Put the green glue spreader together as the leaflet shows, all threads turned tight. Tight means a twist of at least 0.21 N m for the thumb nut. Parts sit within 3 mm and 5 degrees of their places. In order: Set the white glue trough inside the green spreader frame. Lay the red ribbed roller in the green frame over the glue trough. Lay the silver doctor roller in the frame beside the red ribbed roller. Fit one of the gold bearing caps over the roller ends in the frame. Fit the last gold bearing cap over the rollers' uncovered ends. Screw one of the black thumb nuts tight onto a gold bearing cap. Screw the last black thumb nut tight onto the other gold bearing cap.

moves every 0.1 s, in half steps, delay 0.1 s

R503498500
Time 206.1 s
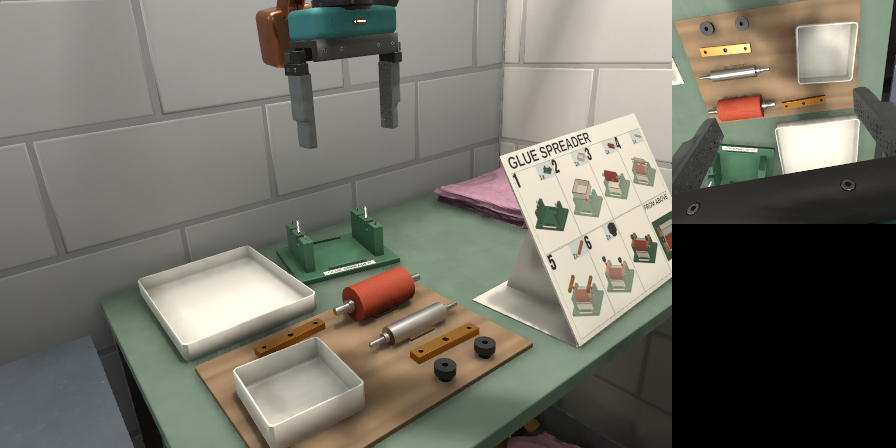C521 R502525388500600500423500436110

R516496500501500498500
R536494504504500498500
R572492507507498495500
R609488513512496492500
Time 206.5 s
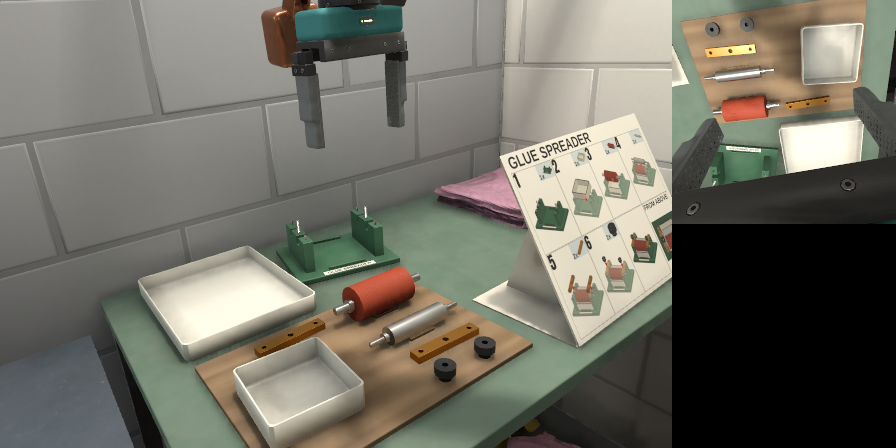C521 R509525389502600503423504436110

R635488516513496487500
R646488516516496487500
R646488517516498485500
R646488517516496485500
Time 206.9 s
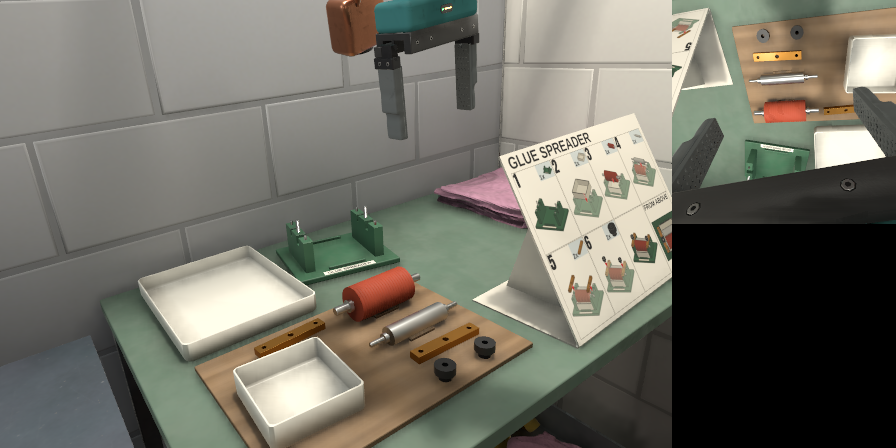C521 R535523392510599512426516435110

R646486518516496485500
R649486518516496485500
R648486516516496485500
R648488517516496485500
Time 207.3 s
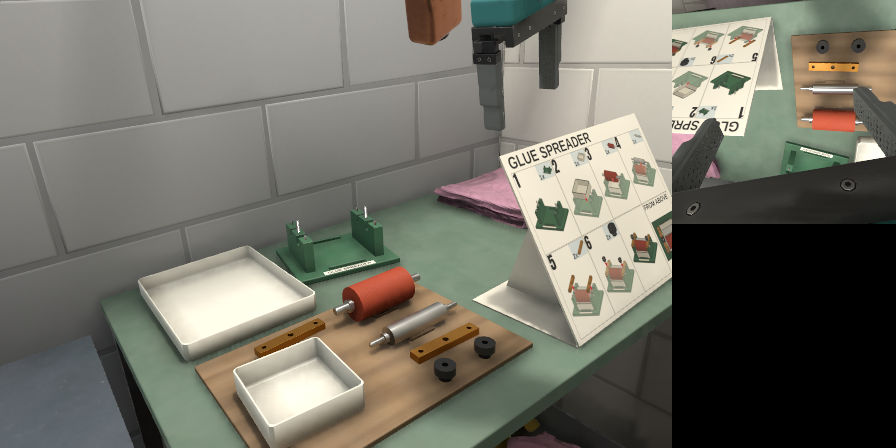C521 R558521395517596521429527435110

R647488516516496485500
R645486516516498485500
R624488513514498485500
R595490509509498490500
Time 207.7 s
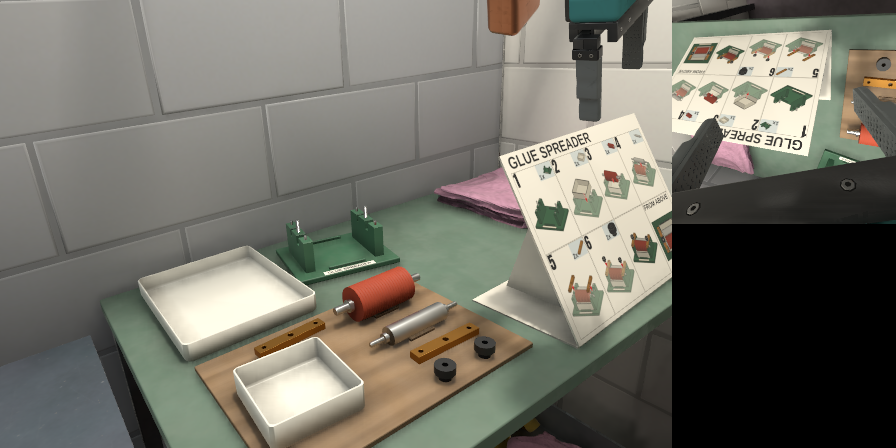C521 R586519398526592530433540437110

R557494506507498493500
R528496502
hold
hold
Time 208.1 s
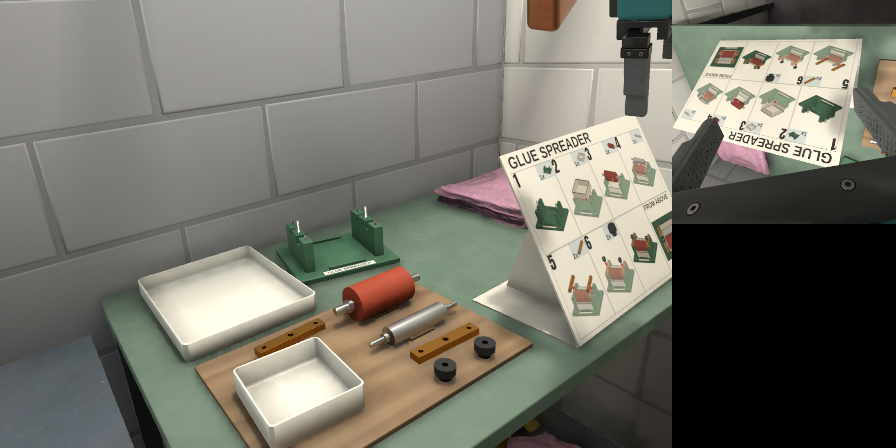C521 R591519399528590533435543437110

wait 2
R501496499
hold
R503496497
hold
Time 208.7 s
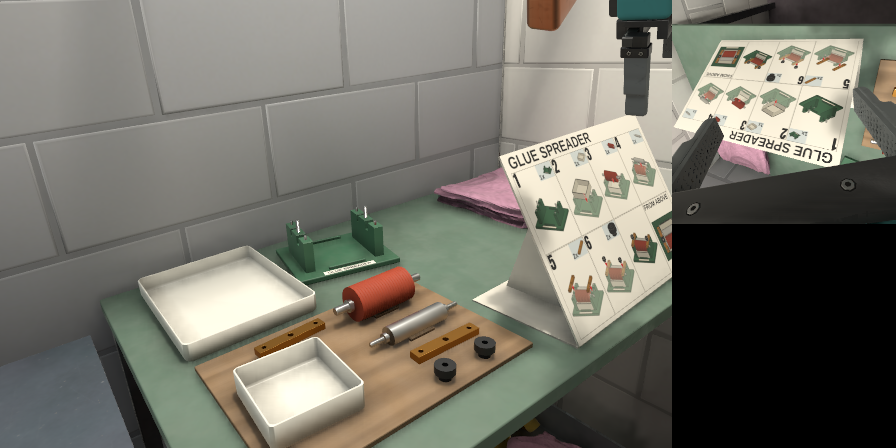C521 R591519399528590533435543438110

hold
R501498499
hold
B500501500
B503507500
B507517500
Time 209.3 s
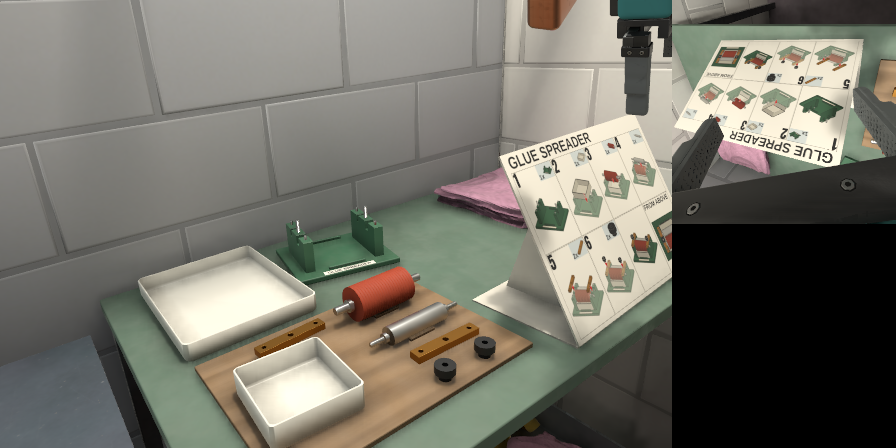C521 R590519399528590533435542437110

B511528500
B515538500
B518547500
B521554500
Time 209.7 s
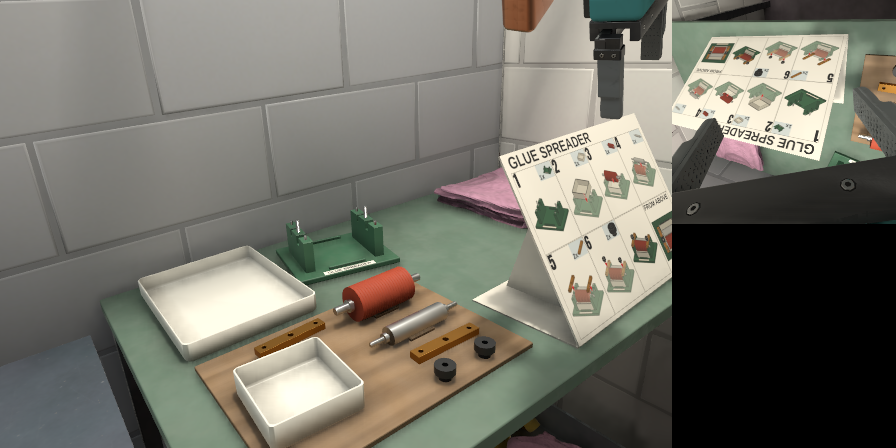C521 R577519394528590533435542438110

B523559500
B524561500
B524561500
B523559500
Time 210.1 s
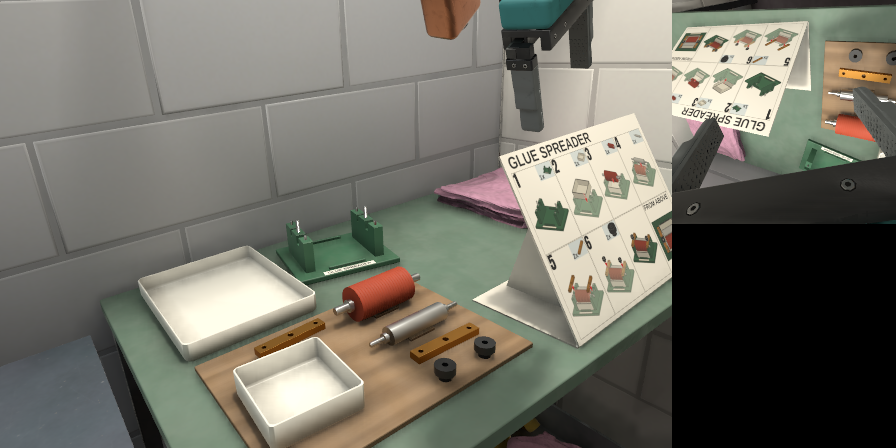C521 R548519385528590533435543438110

B522556499
B520550499
B516541500
B512531500
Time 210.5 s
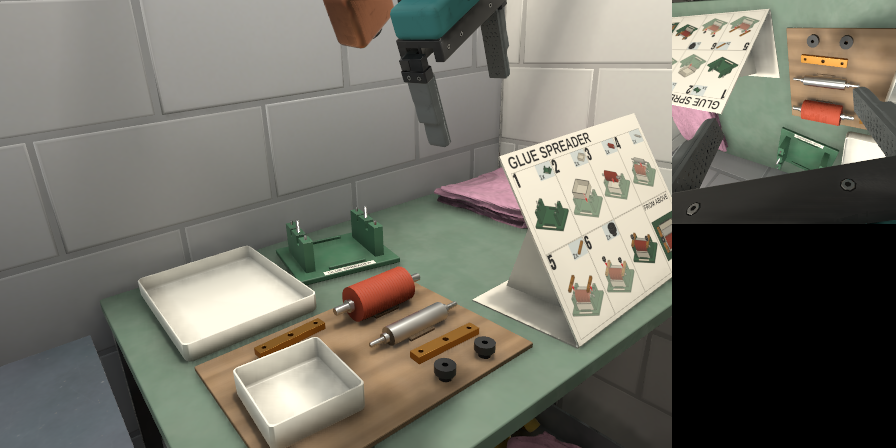C521 R528519378528590533435543438110

B508521500
B504510500
hold
hold
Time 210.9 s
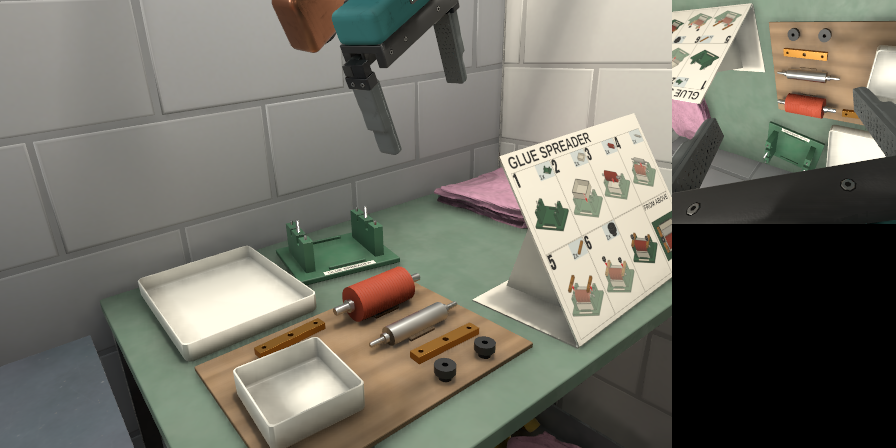C521 R520519376528590533435543438110

hold
hold
hold
hold
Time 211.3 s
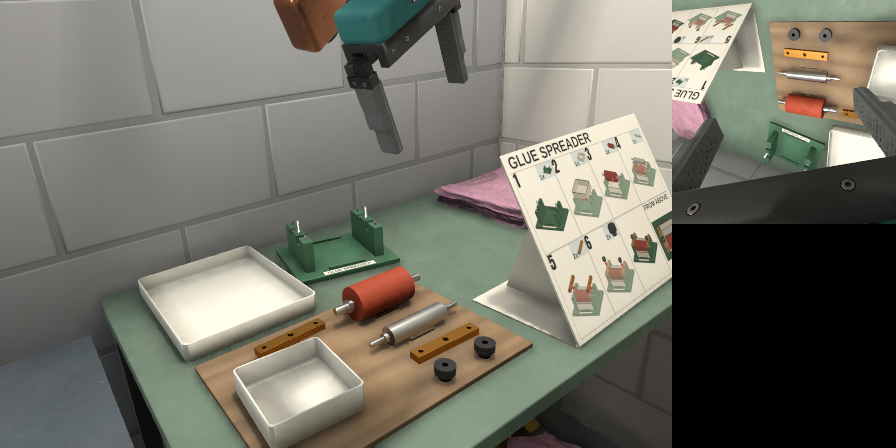C521 R520519376528590533435543438110

R492520503497502503460
R478546509495506509460
R457586520488510516460
R440616527483514522460
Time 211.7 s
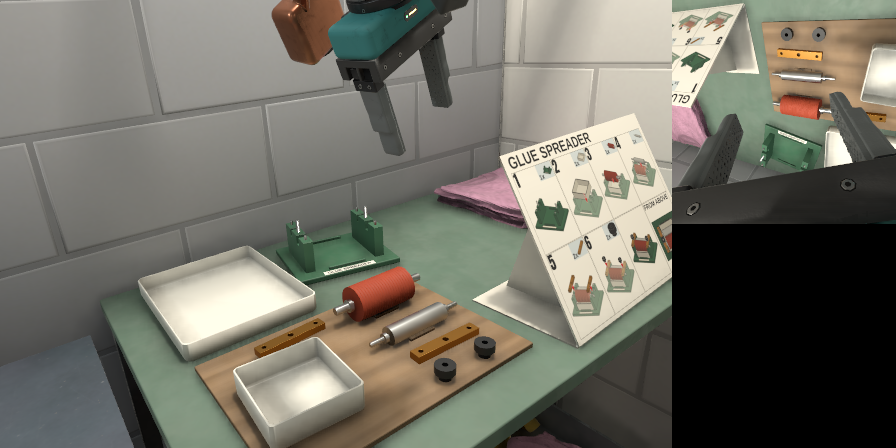C521 R515529378523593527430535439058

R430636532479516524460
R426642532478516526481
R428644532477516525500
R431642531478516526500
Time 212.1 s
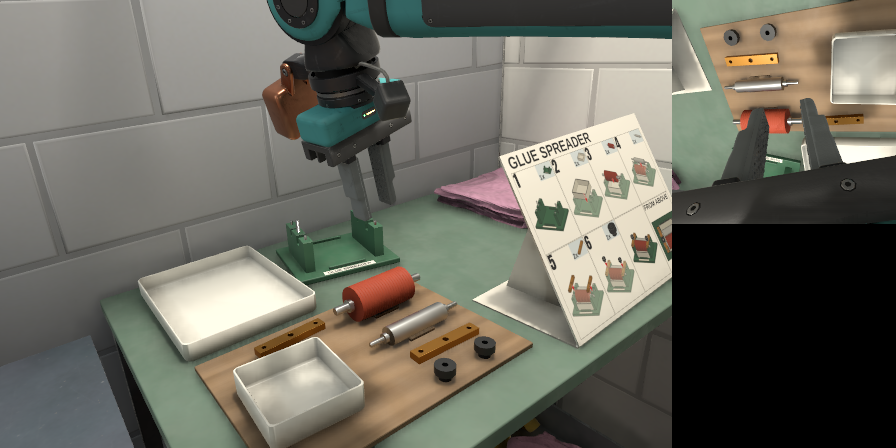C521 R502555385511599512420516443028

R438640527481516523500
R449636521485514519500
R464630515490510512500
R478620510492506509500
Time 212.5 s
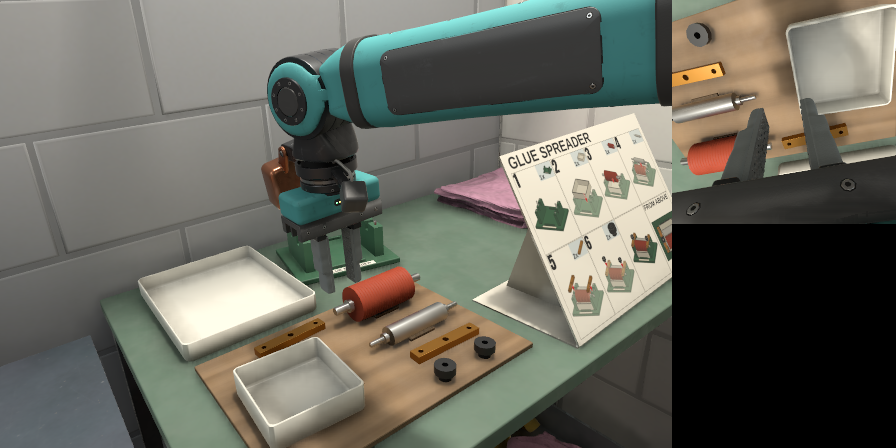C521 R493580389502600501414502449028

R488594504
R497564501
R501532498
R501512498
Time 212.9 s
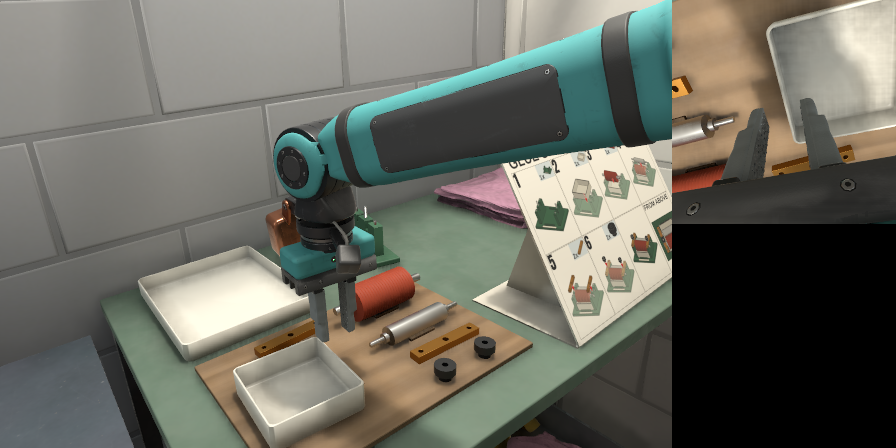C521 R492591389500600500414500449028

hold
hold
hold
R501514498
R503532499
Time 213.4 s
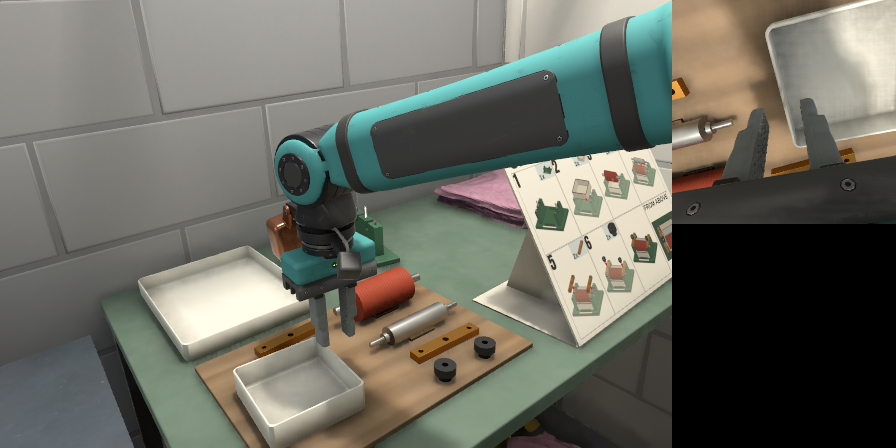C521 R492593389500600500414500449028

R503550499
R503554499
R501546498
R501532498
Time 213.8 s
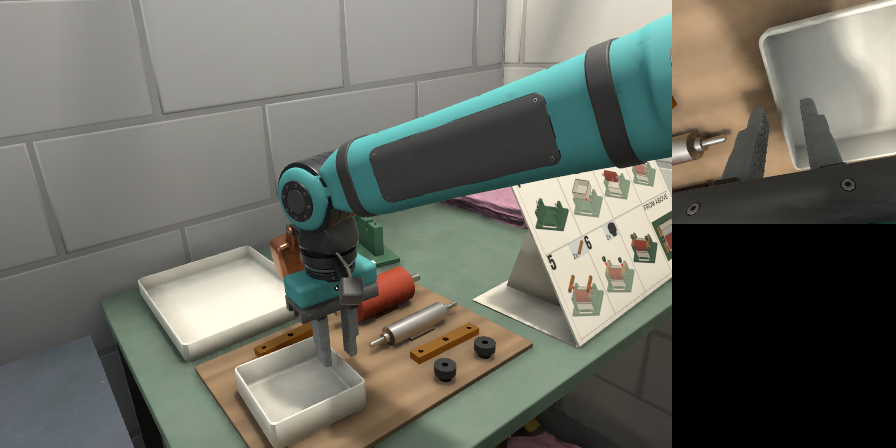C521 R492602389500600500414500449028

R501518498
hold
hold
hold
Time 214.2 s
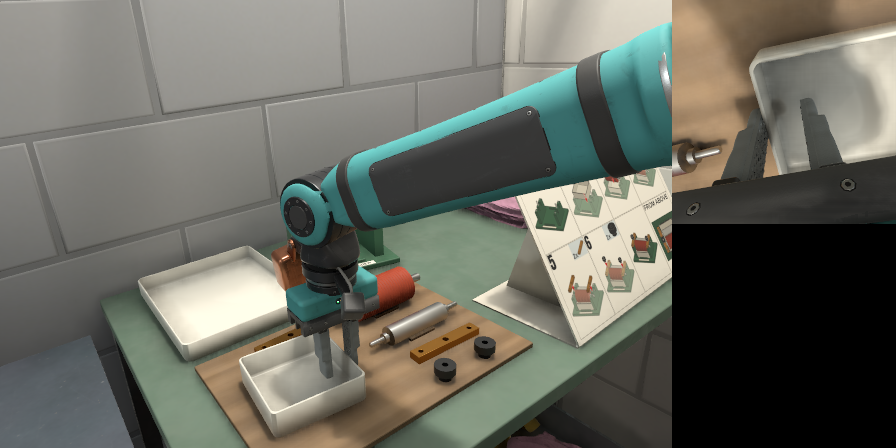C521 R492604389500600500414500449028

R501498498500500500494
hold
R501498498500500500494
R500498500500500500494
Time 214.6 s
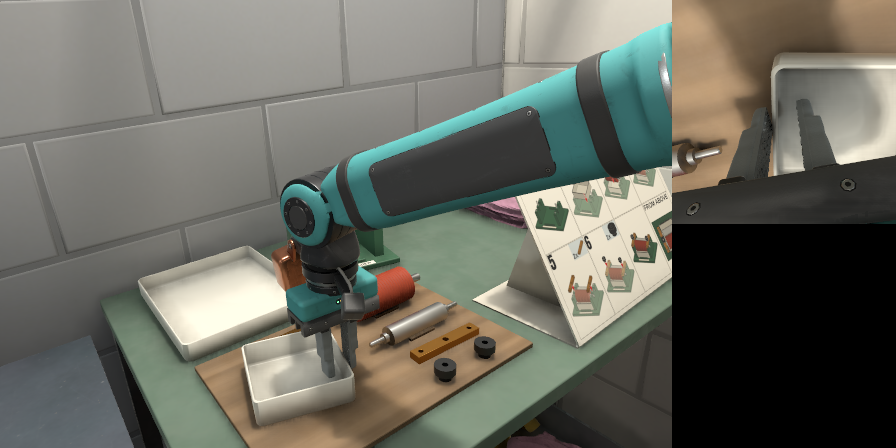C521 R492604389500600500414500449020

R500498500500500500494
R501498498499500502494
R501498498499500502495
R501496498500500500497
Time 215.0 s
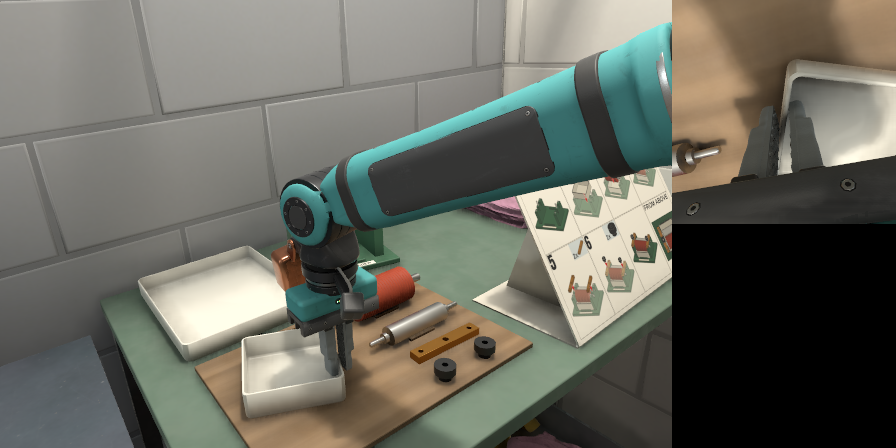C521 R492604389500600500414499449006

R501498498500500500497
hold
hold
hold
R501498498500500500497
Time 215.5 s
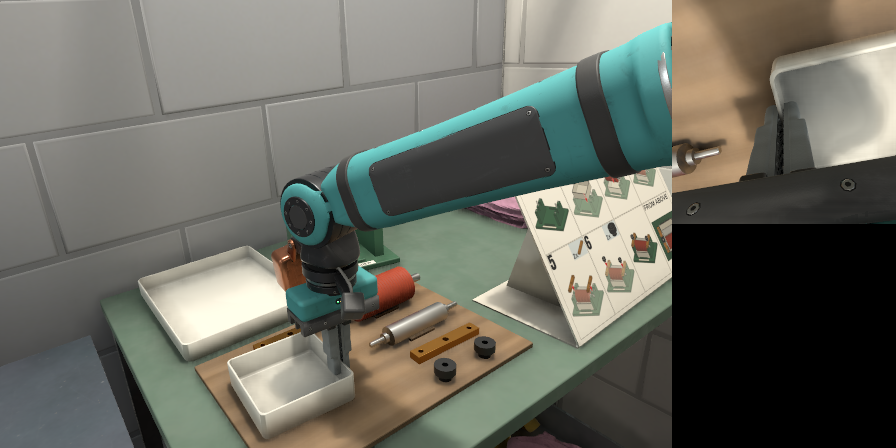C521 R492604389500600500414500449003

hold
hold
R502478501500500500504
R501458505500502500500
